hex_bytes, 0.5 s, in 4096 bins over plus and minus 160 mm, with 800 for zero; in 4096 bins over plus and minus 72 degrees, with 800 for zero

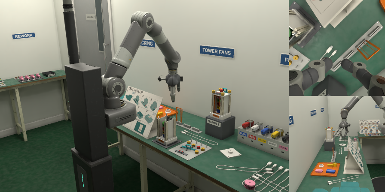R 173 623 1873, 2 100 8, 16 -8 98, 15, tips 0 -20 176, 30 125 157, 0 18 178, -30 121 160. Base. Camera 881, -1 31 95, 100 4 0

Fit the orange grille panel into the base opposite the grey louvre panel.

775D1893C8017D3A37E60800800800800800800800800800800800800800800800
